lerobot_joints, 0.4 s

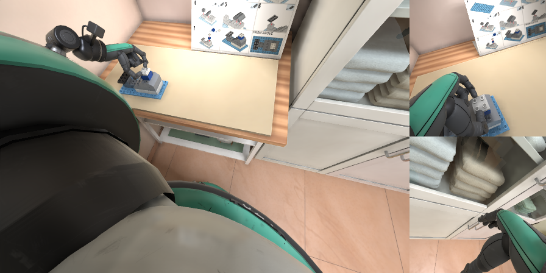R joints 97 80 -97 111 -121 58 -129, 527 -359 115, -1 0 -100, 99 -17 -1, 96, tips 15 -12 123, 21 106 124, 4 106 125, -13 107 122, -28 104 102. L joints -32 39 57 115 78 -70 9, 346 502 99, 14 -41 -90, -94 -35 1, 16, tips 17 -25 107, 18 -67 108, 6 -45 65, -10 -42 58, -21 -41 52. Torso joints 236. Base. Camera 111 39 466, 33 30 -90, 56 -82 -8
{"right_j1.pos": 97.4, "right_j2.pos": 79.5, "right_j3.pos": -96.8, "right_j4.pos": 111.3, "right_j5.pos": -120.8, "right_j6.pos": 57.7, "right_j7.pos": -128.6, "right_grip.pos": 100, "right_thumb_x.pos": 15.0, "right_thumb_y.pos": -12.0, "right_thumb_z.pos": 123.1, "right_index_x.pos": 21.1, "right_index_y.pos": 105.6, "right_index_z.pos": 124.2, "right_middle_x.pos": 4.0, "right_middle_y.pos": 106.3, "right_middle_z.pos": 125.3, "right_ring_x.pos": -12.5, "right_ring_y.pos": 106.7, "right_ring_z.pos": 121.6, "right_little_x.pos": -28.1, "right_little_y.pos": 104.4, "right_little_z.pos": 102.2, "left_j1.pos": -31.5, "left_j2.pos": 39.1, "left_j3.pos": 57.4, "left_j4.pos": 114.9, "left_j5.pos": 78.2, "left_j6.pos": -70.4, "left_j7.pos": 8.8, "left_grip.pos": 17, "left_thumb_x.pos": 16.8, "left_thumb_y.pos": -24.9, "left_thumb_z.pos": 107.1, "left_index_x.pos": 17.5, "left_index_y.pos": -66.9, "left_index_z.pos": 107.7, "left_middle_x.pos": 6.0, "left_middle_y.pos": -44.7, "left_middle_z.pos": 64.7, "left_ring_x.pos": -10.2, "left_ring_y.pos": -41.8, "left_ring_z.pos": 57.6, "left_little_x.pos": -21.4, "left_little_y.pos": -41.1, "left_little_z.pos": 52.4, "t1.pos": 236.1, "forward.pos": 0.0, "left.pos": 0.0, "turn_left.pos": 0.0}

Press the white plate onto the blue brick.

{"right_j1.pos": 97.4, "right_j2.pos": 79.2, "right_j3.pos": -96.8, "right_j4.pos": 111.2, "right_j5.pos": -120.8, "right_j6.pos": 57.9, "right_j7.pos": -128.5, "right_grip.pos": 100, "right_thumb_x.pos": 14.9, "right_thumb_y.pos": -12.0, "right_thumb_z.pos": 123.1, "right_index_x.pos": 21.1, "right_index_y.pos": 105.6, "right_index_z.pos": 124.3, "right_middle_x.pos": 3.9, "right_middle_y.pos": 106.3, "right_middle_z.pos": 125.3, "right_ring_x.pos": -12.6, "right_ring_y.pos": 106.7, "right_ring_z.pos": 121.6, "right_little_x.pos": -28.2, "right_little_y.pos": 104.3, "right_little_z.pos": 102.2, "left_j1.pos": -31.4, "left_j2.pos": 38.7, "left_j3.pos": 56.2, "left_j4.pos": 114.0, "left_j5.pos": 77.8, "left_j6.pos": -69.3, "left_j7.pos": 7.9, "left_grip.pos": 1, "left_thumb_x.pos": 16.9, "left_thumb_y.pos": -33.9, "left_thumb_z.pos": 103.1, "left_index_x.pos": 18.6, "left_index_y.pos": -57.4, "left_index_z.pos": 104.1, "left_middle_x.pos": 6.0, "left_middle_y.pos": -44.7, "left_middle_z.pos": 63.7, "left_ring_x.pos": -10.5, "left_ring_y.pos": -42.1, "left_ring_z.pos": 57.3, "left_little_x.pos": -21.4, "left_little_y.pos": -41.1, "left_little_z.pos": 51.4, "t1.pos": 235.9, "forward.pos": 0.0, "left.pos": -0.1, "turn_left.pos": 0.0}
